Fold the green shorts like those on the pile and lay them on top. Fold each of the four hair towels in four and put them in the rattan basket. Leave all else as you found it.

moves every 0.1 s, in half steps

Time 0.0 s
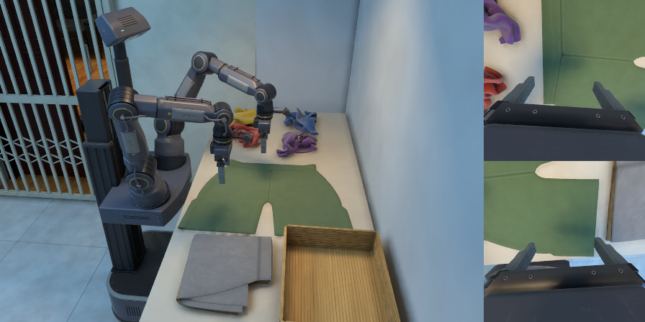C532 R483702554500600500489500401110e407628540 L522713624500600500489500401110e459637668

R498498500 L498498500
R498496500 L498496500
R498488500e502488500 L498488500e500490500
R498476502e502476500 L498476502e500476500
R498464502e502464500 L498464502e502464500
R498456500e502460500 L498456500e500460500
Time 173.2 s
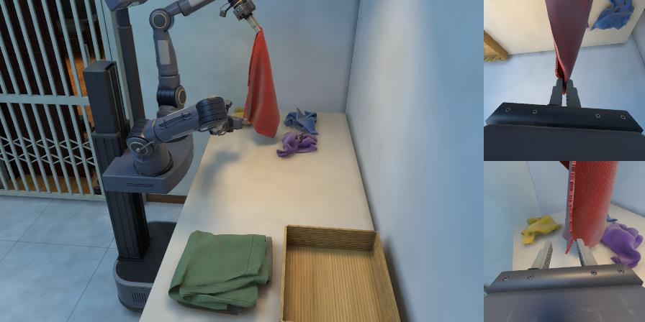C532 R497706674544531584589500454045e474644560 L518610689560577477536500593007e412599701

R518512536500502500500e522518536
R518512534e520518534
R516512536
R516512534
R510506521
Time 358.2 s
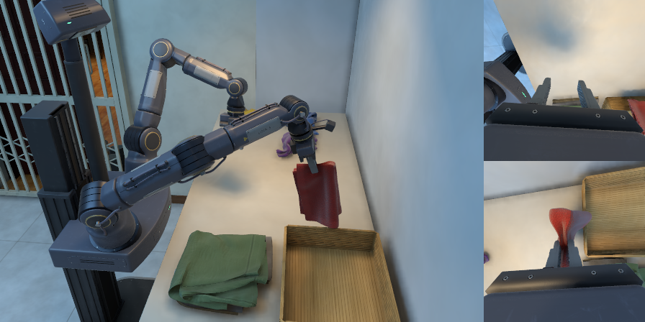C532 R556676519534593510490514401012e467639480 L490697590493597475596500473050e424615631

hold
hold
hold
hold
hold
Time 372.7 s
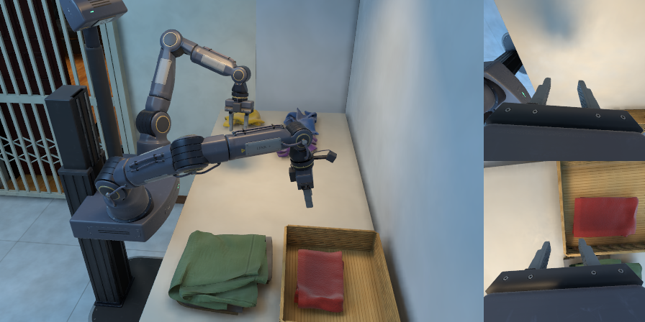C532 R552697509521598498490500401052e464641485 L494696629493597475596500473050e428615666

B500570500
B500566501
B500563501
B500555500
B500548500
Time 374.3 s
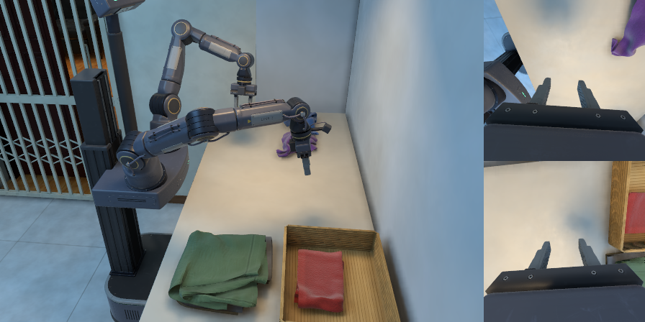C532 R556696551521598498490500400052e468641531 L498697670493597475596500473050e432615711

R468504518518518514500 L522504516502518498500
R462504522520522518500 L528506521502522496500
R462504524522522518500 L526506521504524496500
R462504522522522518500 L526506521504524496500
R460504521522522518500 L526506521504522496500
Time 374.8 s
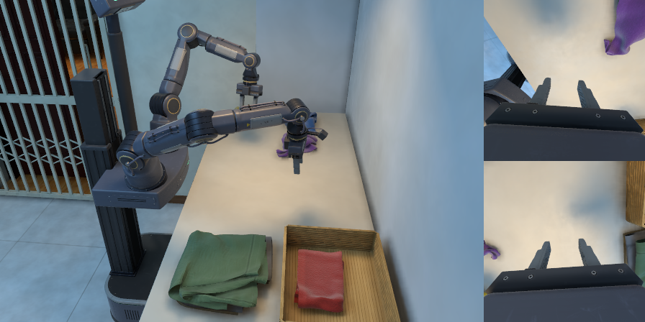C532 R548698556508599513471514405052e467642528 L505698675492597479589498455050e439620715

R462502522522522518500 L526506521504522496500
R460502524522522518500 L526506519504522496500
R462504524522520518500 L528506519504522496500
R462502524522522518500 L528506521504522496500
R464502522522522518500 L528506521504522496500
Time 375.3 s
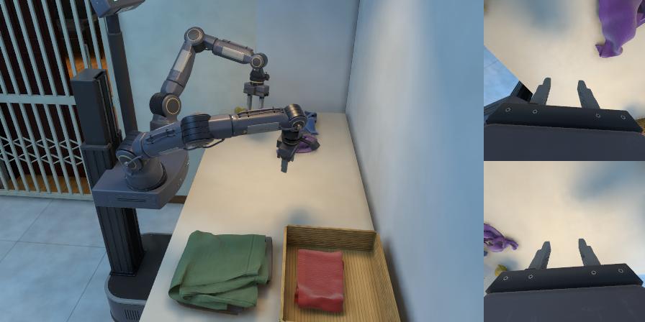C532 R539699562497595531451526417052e465642523 L513700681492598483579496439050e445626717

R464502522522522518500 L526506521504522496500e527528511
R464502522522520518500e489512473 L526506519504522496500
R464500524522522518500e487512471 L526506521504522496500
R464500524522522518500e485510471 L528506519504522496500
R464500522522522518500e483508472 L528506519504524496500
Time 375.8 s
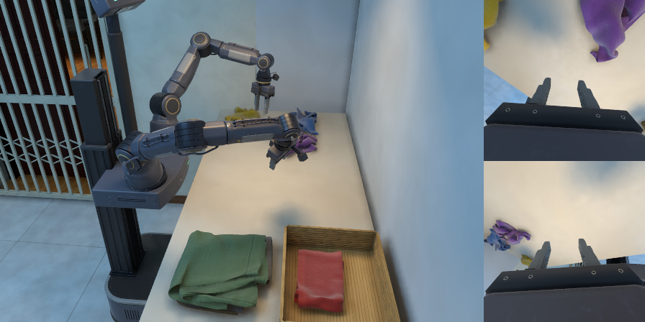C532 R530700569490586550431531434052e460644516 L521702686492599487565495424050e452632719

R464500522522520518500 L528506521504524496500
R464500522522520518500 L528506521504522496500
R466500524522522518500 L526506521504522496500
R466500522522522518500 L526506521504522496500
R466500522522522518500 L528506519504522496500
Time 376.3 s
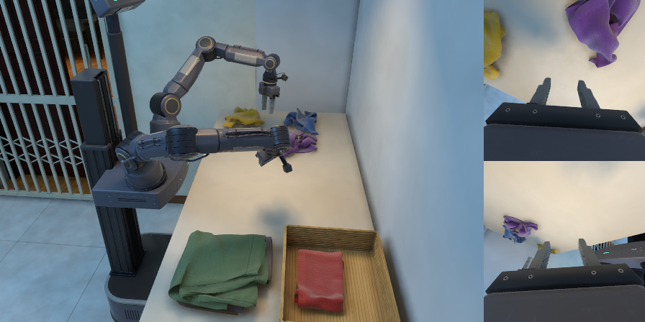C532 R521700575489573568416529455052e455645509 L528704692493599491548496412050e457637719

R468500522520522518500 L528506519504522496500
R468500522522522518500 L528506519504522496500
R468498522522522518500 L528506521504522496500
R466498522522522518500 L528506521504524496500
R466498522522522518500e473516471 L528506521504522496500
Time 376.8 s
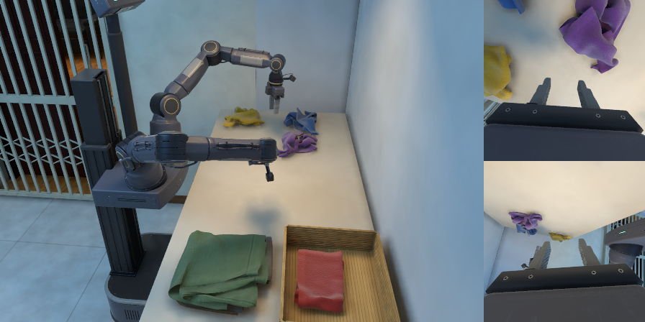C532 R514700580494557582405521478052e447646502 L536706697495600495529497404050e463641718

R468500522522520516500e473520471 L528506521504522496500
R470500519522520516500e475520473 L528506519504522496500
R470498519522522518500e473518475 L528506521504522496500
R468498520522522518500e471518475 L528504521504522496500
R468500520522522518500e473520477 L528504521504522496500
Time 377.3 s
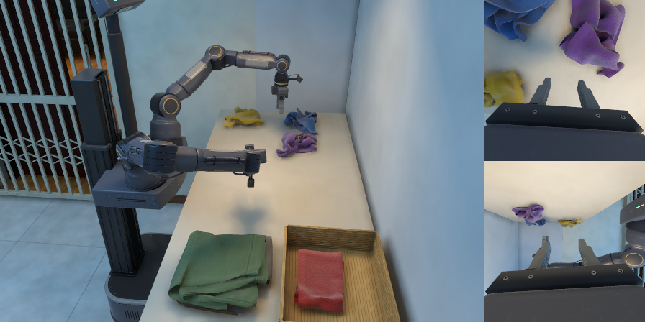C532 R506700586504539592400508500052e440651495 L544708702498600499509499400050e468646716

R472498519520520516500e475524477 L526504517504522496500
R481498512513512511500 L515504512
R492500503504504504500 L504500504500504498500
L500498500
hold
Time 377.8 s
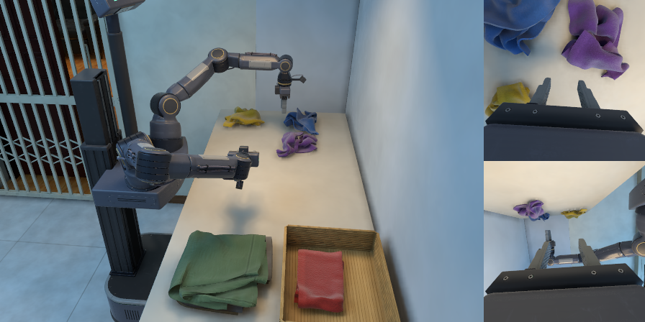C532 R502700588510531595401500510052e436654492 L548709705500600500499500400050e470648715

R498498500
hold
hold
R498498502 L498496498
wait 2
L498498500
hold
L500506502502494498500
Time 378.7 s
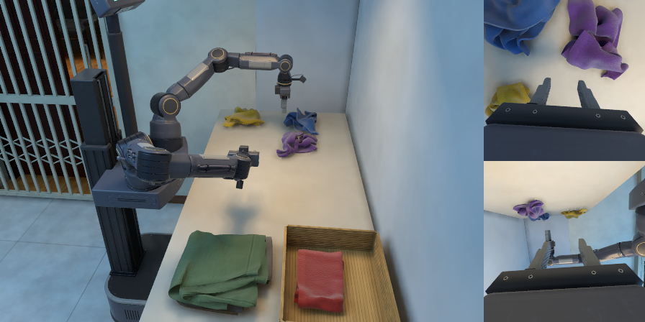C532 R502700589510531595401500510052e436654492 L548709705500600500499500400050e470648715

L500520504502480496500
L503530506502470496497
L503532506504466496500e501512506
L503532506503466494500e501512508
L503532506503466494500
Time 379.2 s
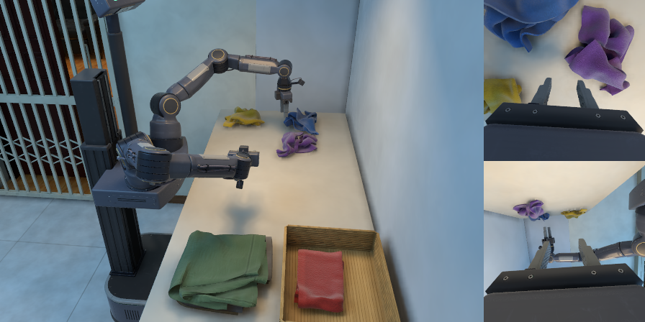C532 R502700589510531595401500510052e436654492 L549716706504600503523502403047e470650717

L503534506503464494500
L502532504503466494500
L503532506503466494497
L503532506503466494500
L503532506501466494500
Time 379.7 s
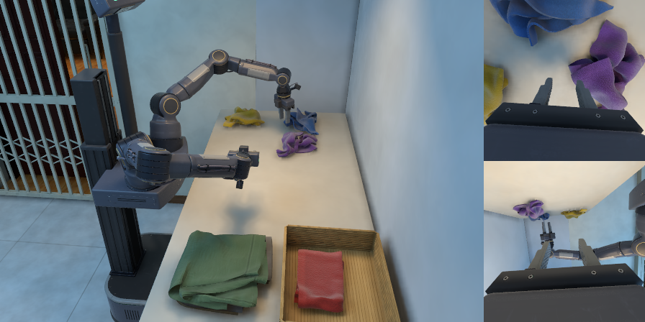C532 R502700589510531595401500510052e436654492 L550725707507599508552503415044e470651717

L503532506501466494500
L503532506503466494500e508514499
L502530504503466494500e510516499
L503532506503466494496
L503532508503466494500
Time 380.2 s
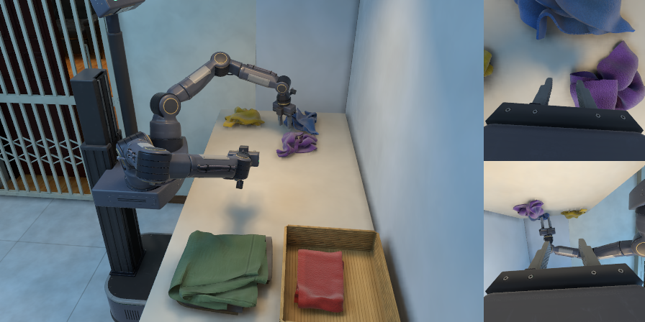C532 R502700589510531595401500510052e436654492 L552734709509599512576501435044e472654717

L500530504502474496500
L498528502
L498526500
L498526500
L498526500
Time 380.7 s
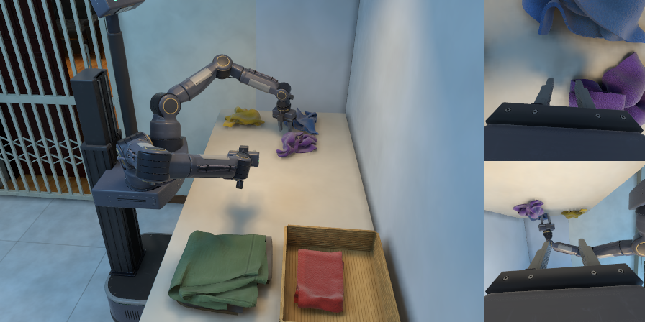C532 R502700589510531595401500510052e436654492 L552741709510599514583500444040e474657716

L498526500
L499520506
L500510514
L498506522
R500500500 L499506526
